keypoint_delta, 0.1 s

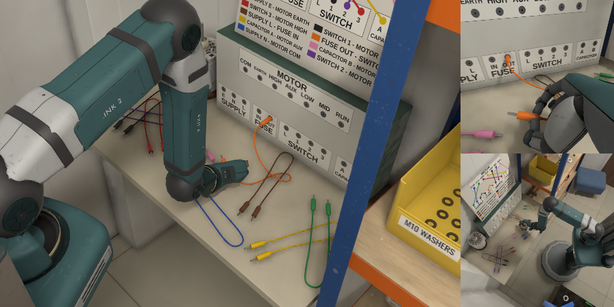R 2 882 856, -12 71 69, 99 0 17, 1, tips 18 34 107, 21 56 108, 6 45 63. Base. Camera 1717, 1 70 72, 100 -1 0

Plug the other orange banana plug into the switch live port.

R509478502499493506490496502t502519488i501482488m500500501 B500500500
